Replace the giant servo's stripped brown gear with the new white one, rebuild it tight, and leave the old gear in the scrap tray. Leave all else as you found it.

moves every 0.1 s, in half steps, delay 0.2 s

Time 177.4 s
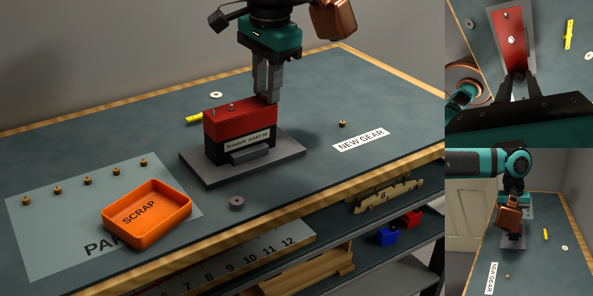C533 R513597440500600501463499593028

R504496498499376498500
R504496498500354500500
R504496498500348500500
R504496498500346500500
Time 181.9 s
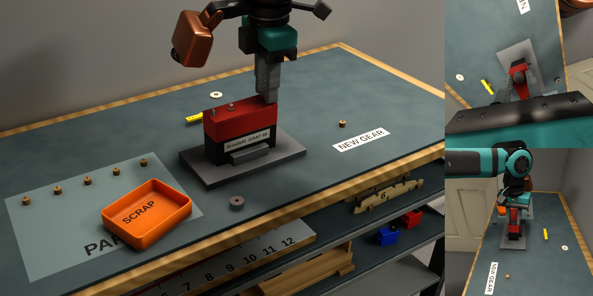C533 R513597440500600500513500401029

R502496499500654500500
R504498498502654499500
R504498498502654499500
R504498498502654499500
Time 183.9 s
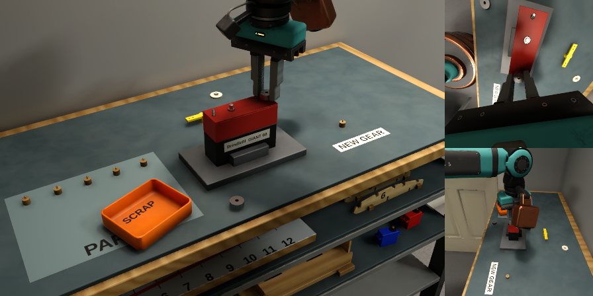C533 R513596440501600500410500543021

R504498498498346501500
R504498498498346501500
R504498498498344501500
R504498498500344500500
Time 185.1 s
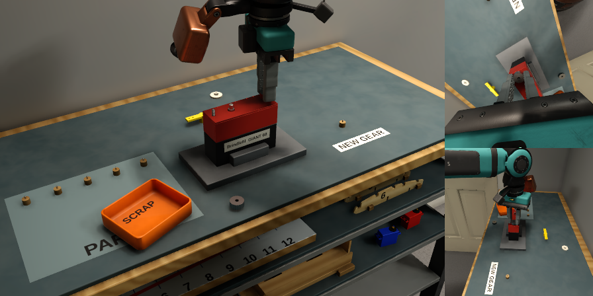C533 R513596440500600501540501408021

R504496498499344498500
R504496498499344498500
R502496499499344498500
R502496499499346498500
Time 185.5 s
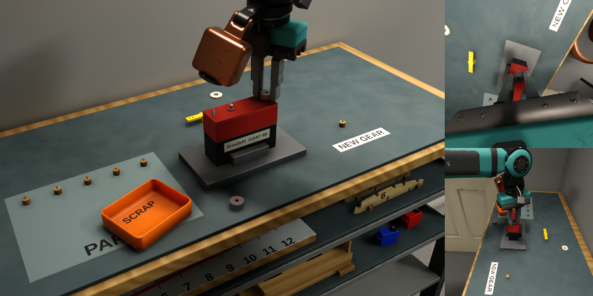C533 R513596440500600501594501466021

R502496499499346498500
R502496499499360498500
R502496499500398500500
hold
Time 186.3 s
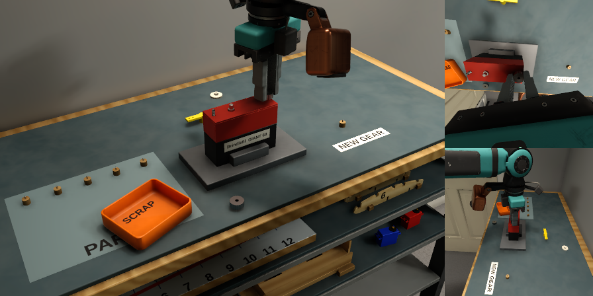C533 R513596440500600500569500572021

R502498499500544500510
R502498499502590499508
R504498498502630499500
R504498498500646500500
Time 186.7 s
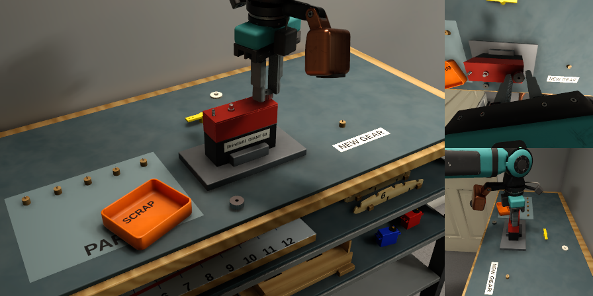C533 R513596440500600500580500561030

R504498498501652502500
R504498500501654502500
R503498501501654502500
R502498499501654502500
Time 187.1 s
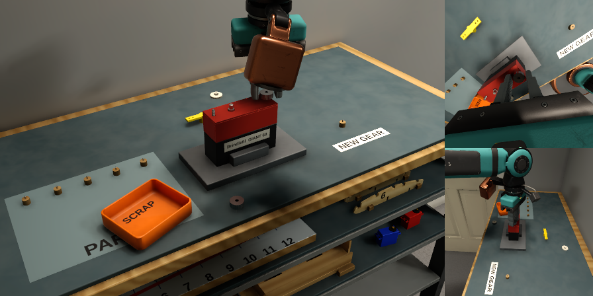C533 R513596440500600500599500488029

R502496499501654502500
R504496498501654502500
R504496498501654502500
R504498498501656502500
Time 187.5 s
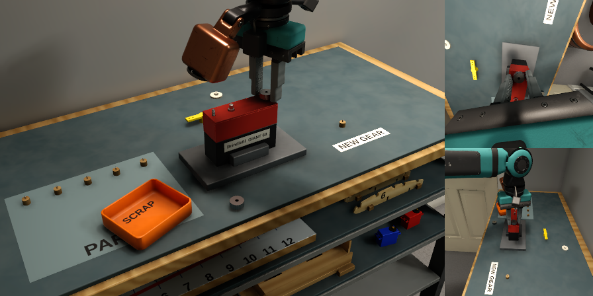C533 R513596440500600500560500420029

R502498499501656502500
R502498499500656500500
R502496499500654500500
R502496499500654500500
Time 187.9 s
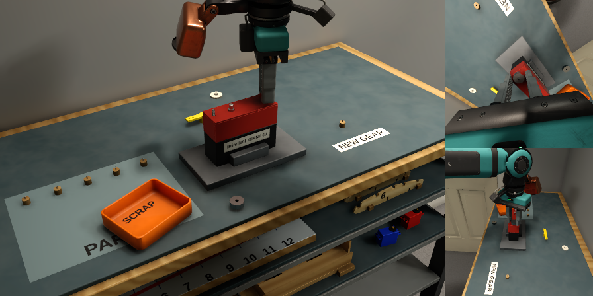C533 R513597440500600500483500401029

R504496498501654502500
R504498498501654502500
R504498498502654499500
R502498499500654500500
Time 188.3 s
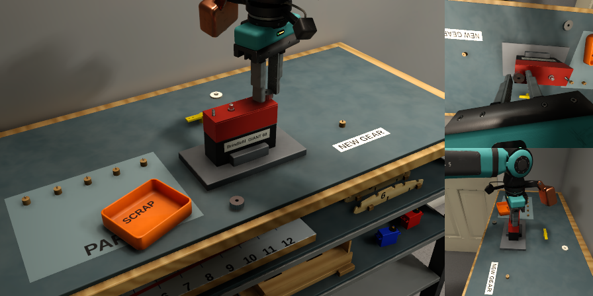C533 R513596440500600500417500444029

R502496499500654500500
R502496499500654500500
R504496498500654500500
R502496499500656500500
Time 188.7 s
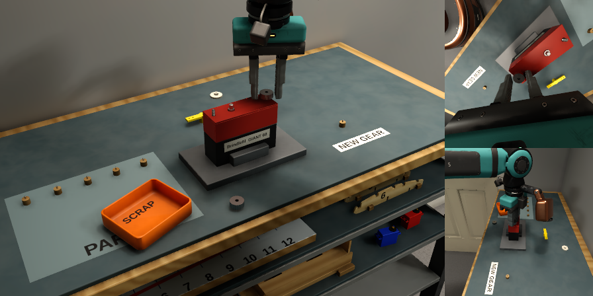C533 R513596440500600500402500521029

R502498499500656500500
R502496499500654500500
R502498499500598500500
R502496499499510498500
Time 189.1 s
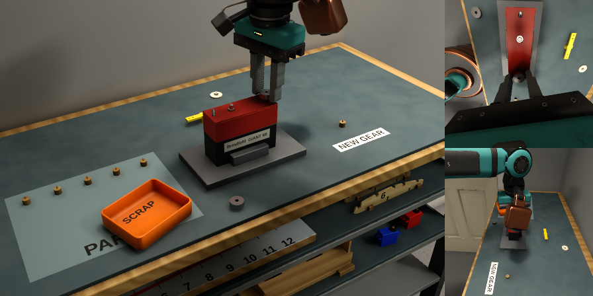C533 R513596440500600500448499586029

R504498498499428498487
R504496498499376498500
R504498498500356500500
R504498498500348500500
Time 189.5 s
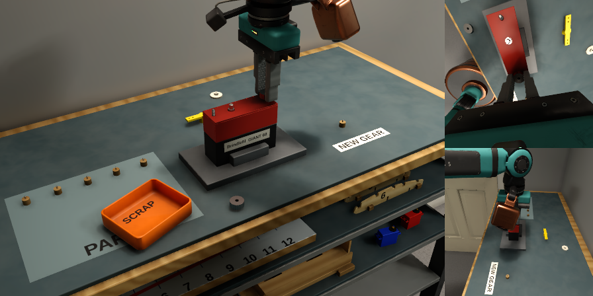C533 R513596440501600500441500581020

R504498498500346500500
R502498499500344500500
R502498499500344500500
R502498499500346500500
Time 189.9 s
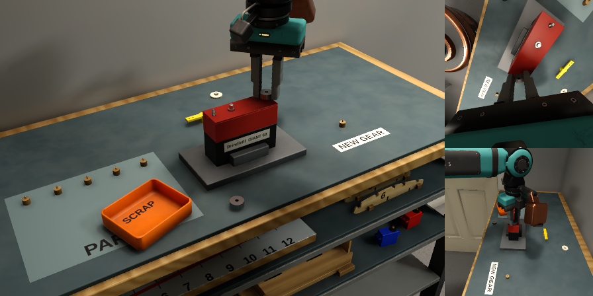C533 R513596440501600500401501514020

R502496499500346500500
R502496499498346501500
R502496499498346501500
R502496499498346501500
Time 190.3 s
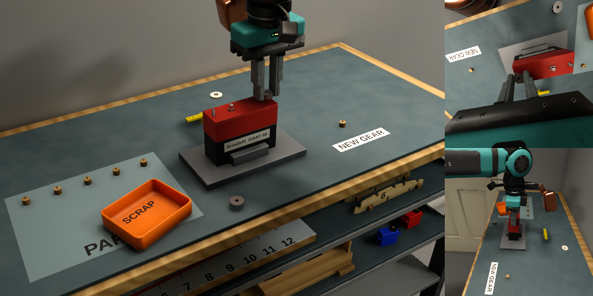C533 R513596440501600501422501438020

R502496499498346501500
R504496498498344501500
R504496498498344501500
R504496498498344501500
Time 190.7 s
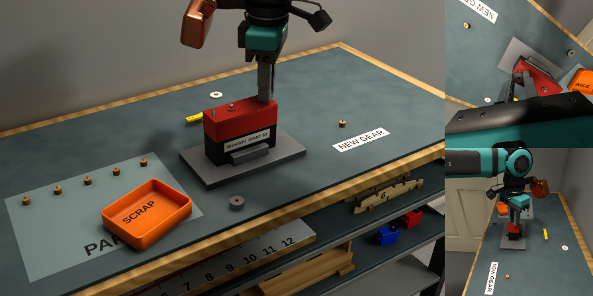C533 R513596440501600501491501400020

R504496498498346501500
R504496498498346501500
R504496498499346498500
R504496498499346498500
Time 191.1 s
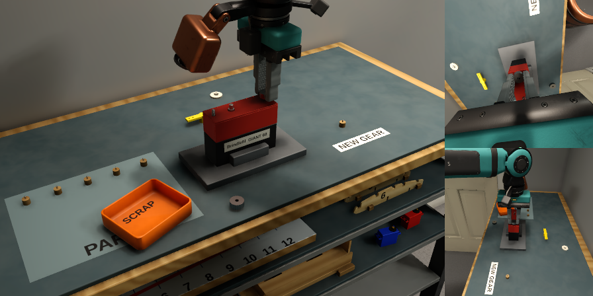C533 R513596440500600501566501425020

R504496498499346498500
R502496499499346498500
R502496499499344498500
R502496499499344498500
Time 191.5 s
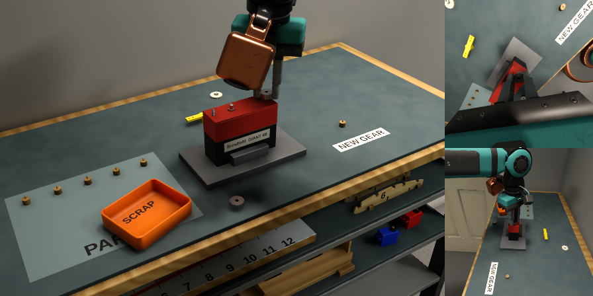C533 R513596440500600500600500496020

R502496499500358500500
R502496499500400500500
hold
R502496499502476499500
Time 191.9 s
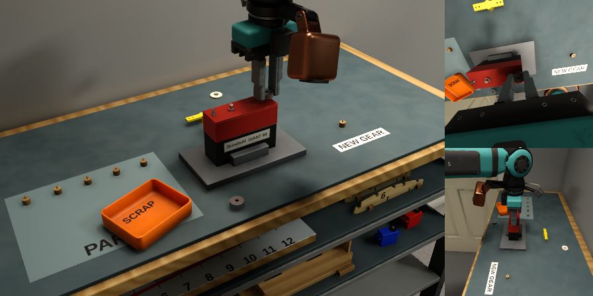C533 R513596440500600500576500565020

hold
hold
hold
hold
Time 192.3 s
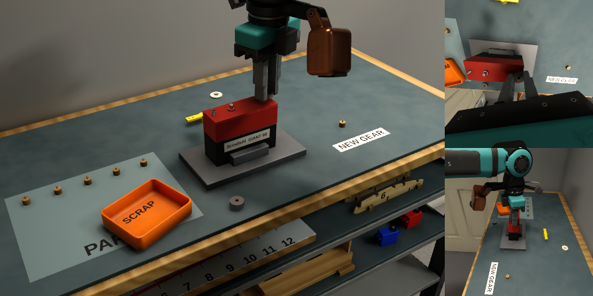C533 R513596440500600500569500572020

R502498499500546500510
R502498499501590502509
R503498501501630502500
R504498500501646502500
R504496500500652500500
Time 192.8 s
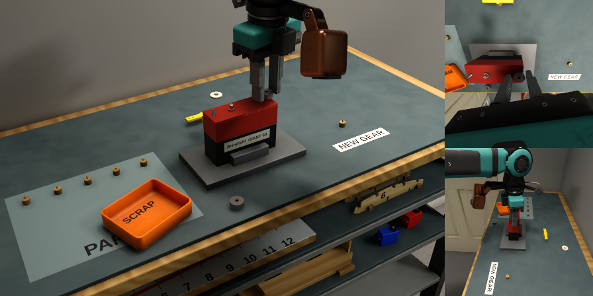C533 R513596440500600500585499553029

R504498498500654500500
R502498499501654502500
R502498499501654502500
R504496498501654502500
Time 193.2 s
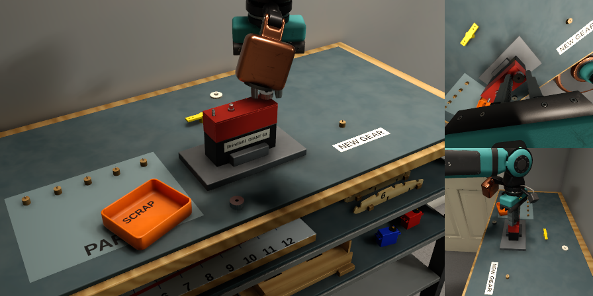C533 R513596440501600500597499478029

R504496498501654502500
R504496498501654502500
R502498499501654502500
R502498499501656502500
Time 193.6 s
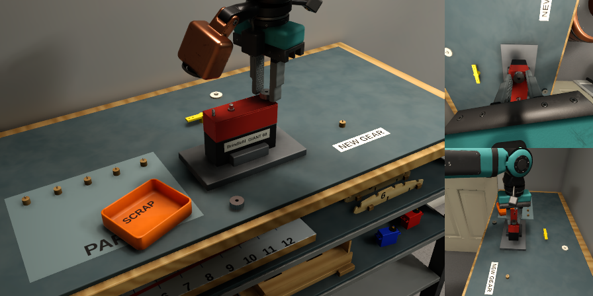C533 R513596440501600500551500414029

R502498499501656502500
R502496499500656500500
R504496498500654500500
R504496498500654500500
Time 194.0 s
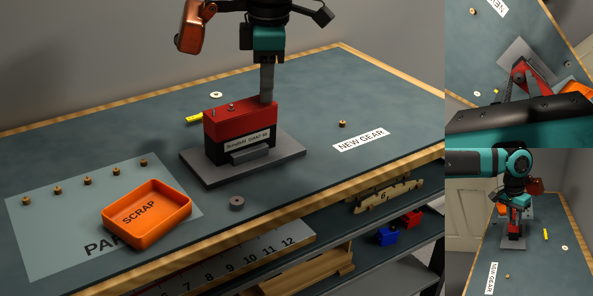C533 R513596440500600500473500404029

R504498498500654500500
R502498499500654500500
R502498499500654500500
R502496499502654499500
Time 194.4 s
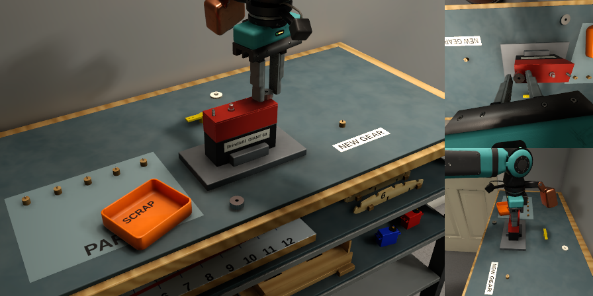C533 R513596440500600500412500453029

R502496499502654499500
R502496499502654499500
R502498499500654500500
R504498498500656500500
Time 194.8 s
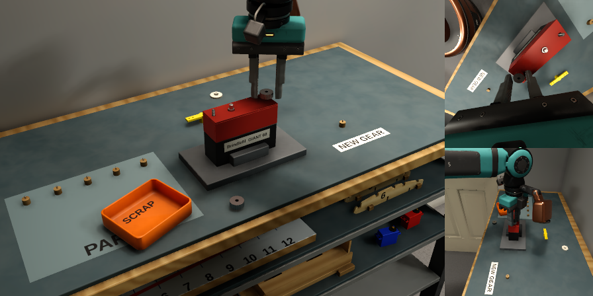C533 R513596440500600500405500531029

R504498498500654500500
R504496498500600500500
R502496499500512500500
R502496499500428500487
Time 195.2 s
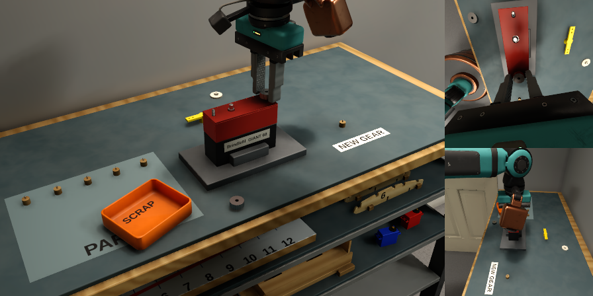C533 R513596440500600501457500590029

R502496499500376500500
R502496499500354500500
R502496499500348500500
R502496499500346500500
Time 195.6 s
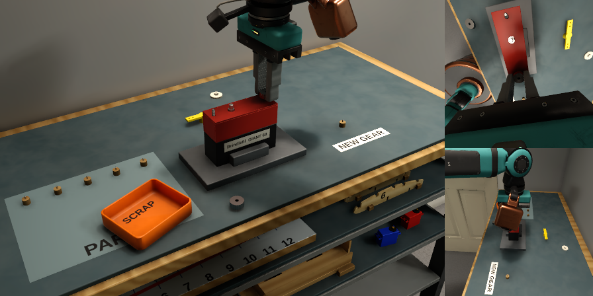C533 R513596440500600500433500575021

R502496499500344500500
R502496499500344500500
R502496499500344500500
R502494499500346500500
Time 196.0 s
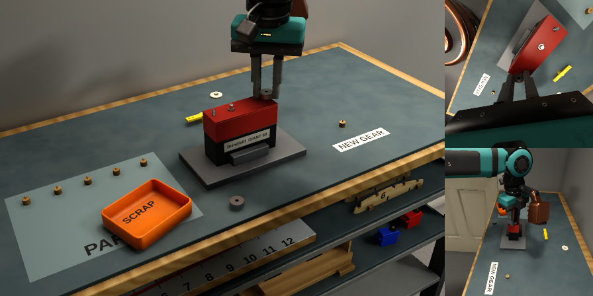C533 R513596440500600500400500504021

R502494499500346500500
R502494499500346500500
R504494498498346501500
R504494498498346501500
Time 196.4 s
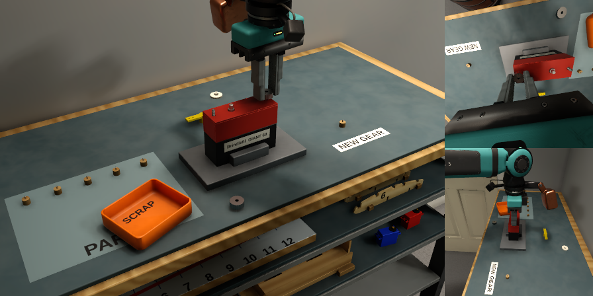C533 R513596440501600500428501430021

R504494498498346501500
R504494498498346501500
R502494499498344501500
R502494499498344501500
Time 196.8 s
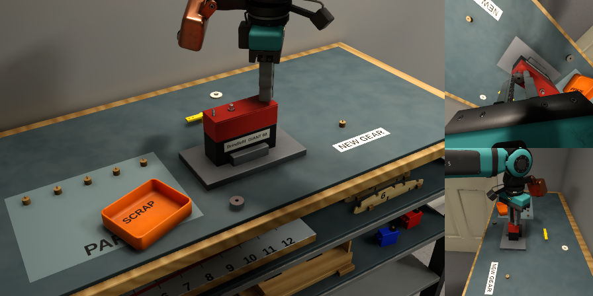C533 R513596440500600501501501400021

R502494499500344500500
R502492499500346500500
R502492499500346500500
R502492499499346498500
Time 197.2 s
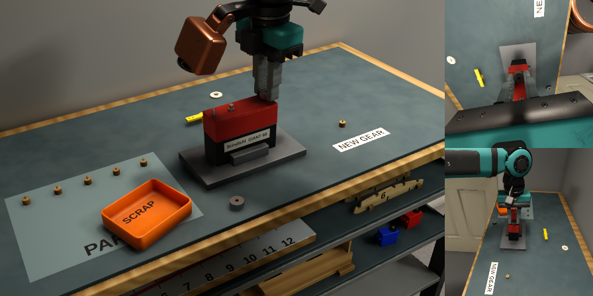C533 R513596440500600501573500432021

R502492499500346500500
R502492499500346500500
R504496498500346500500
R504498500500358500500
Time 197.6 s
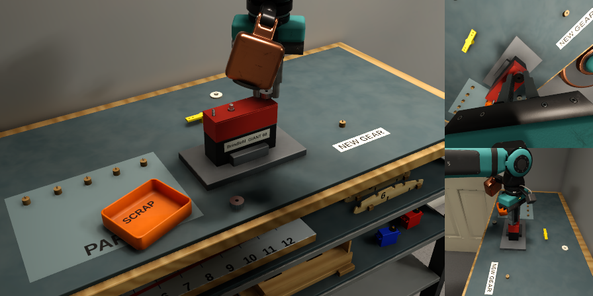C533 R513595440500600500600500506021

R504498498502398499500
hold
R502496499
hold
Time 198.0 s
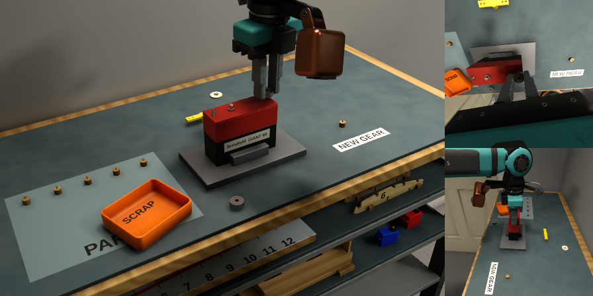C533 R513595440500600500573500568021

hold
hold
R505482498
R511468491500506500500
R530460469500532500500
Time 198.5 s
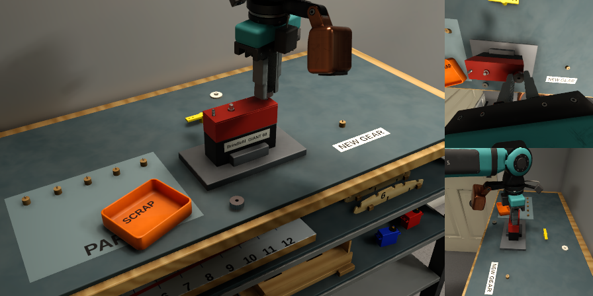C533 R513595440500600501569500572021

R551464444500566500500
R568474427500600500500
R573488423498624501500
R568504427498638501500
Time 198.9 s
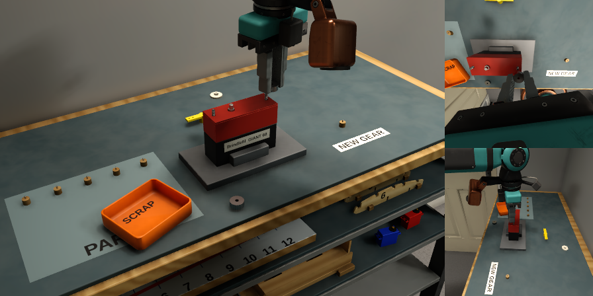C533 R517591435500600501581499558021

R563522434498644501500
R553544443498648501500
R545564453500652500500
R532588468500652500500
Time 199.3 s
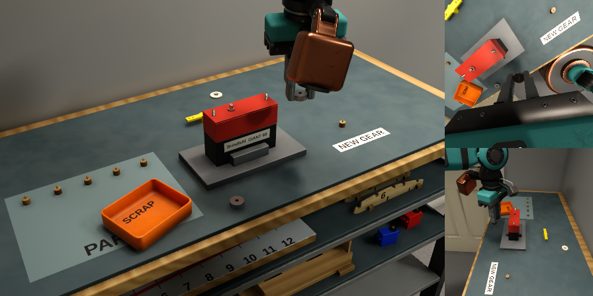C533 R527592425500600500600500492021

R520608480500646500500
R511618491501612502500
R506618495501568502500
R505598498
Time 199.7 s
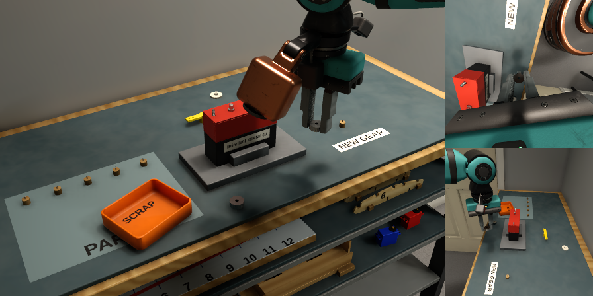C533 R531605420501600500565499424021

R504574498
R504546498
R502526499
hold
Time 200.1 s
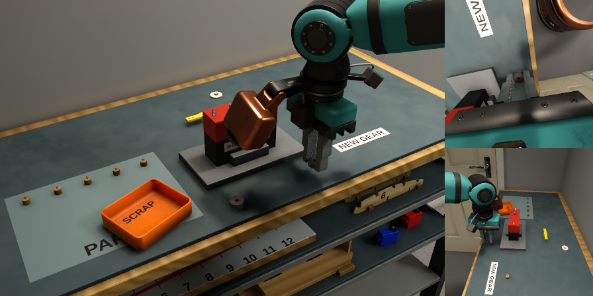C533 R532620419500600500548500412021

R502504499500500500513
hold
hold
hold
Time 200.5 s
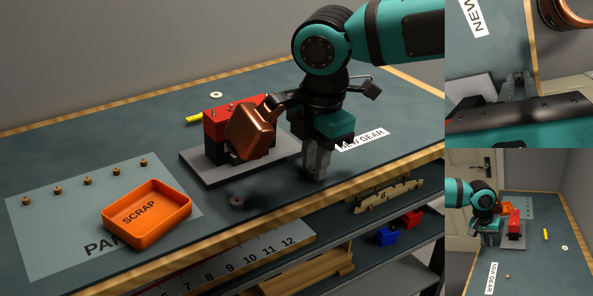C533 R532623419500600500548500412032

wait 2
R502482499
R502466499
R502436499
R502412499
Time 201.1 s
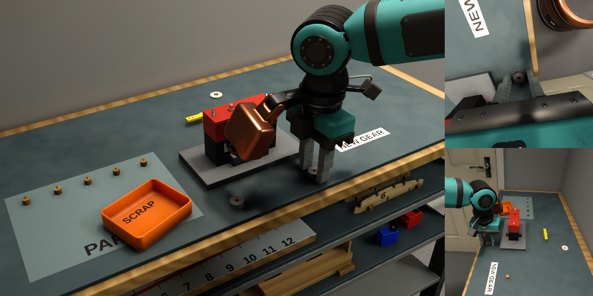C533 R532621419500600500548500412034

R495390502
R484378509500500500528
R457382522
R432398533
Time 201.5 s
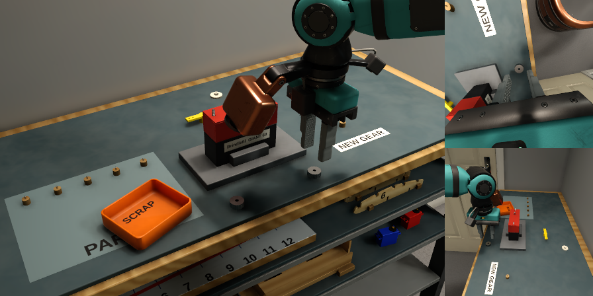C533 R531607420500600500548500412044

R407428547
R390456554
R389478555
R393490550
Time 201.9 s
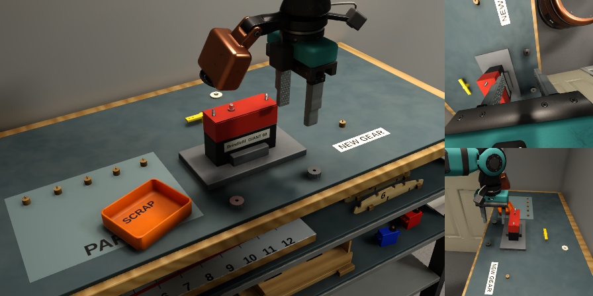C533 R519594426500600500548500412062

R417496540
R441498529501500502500
R464498518
hold
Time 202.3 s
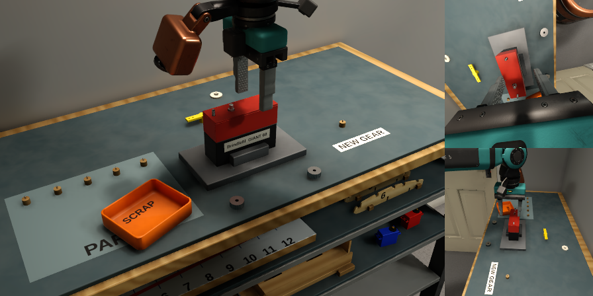C533 R505593433501600500548499412062

R491498504
hold
hold
hold
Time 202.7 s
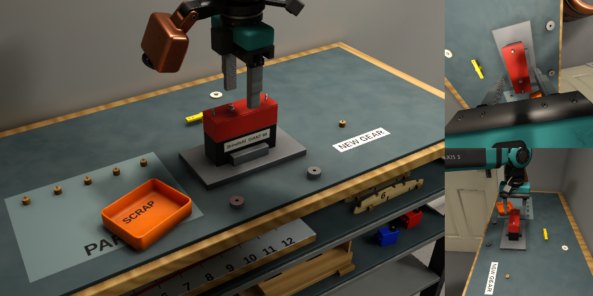C533 R502594434500600500548500412062

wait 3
R504512498
R504528498
R504542498
R502544499
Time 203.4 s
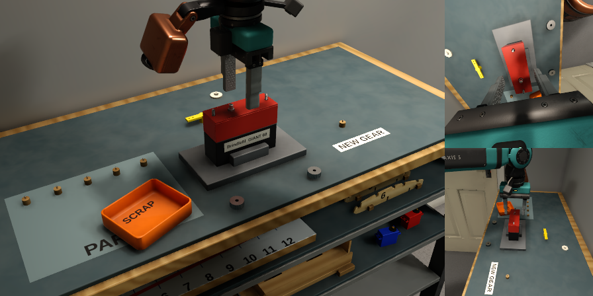C533 R502595434500600500548500412062

R502534499
R502522499
hold
hold
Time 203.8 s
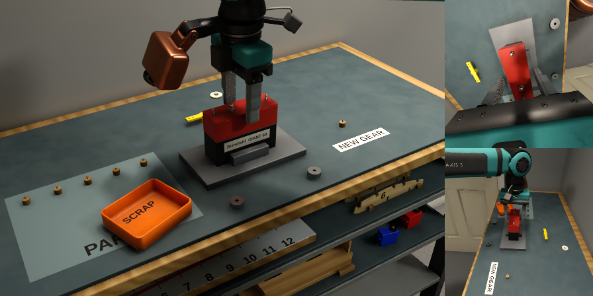C533 R502601434500600500548500412062

hold
R504498498500500500472
hold
hold
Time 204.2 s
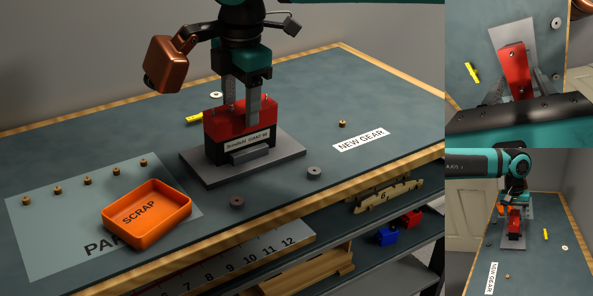C533 R502602434500600500548500412056

hold
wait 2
R502480499
R502460499
R502438499
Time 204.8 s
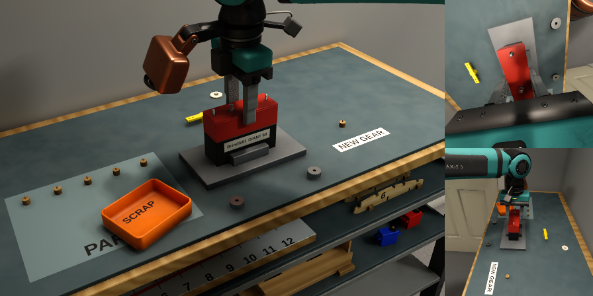C533 R502602434500600500548500412043

R503422501
R505412506
R509406520
R520414554
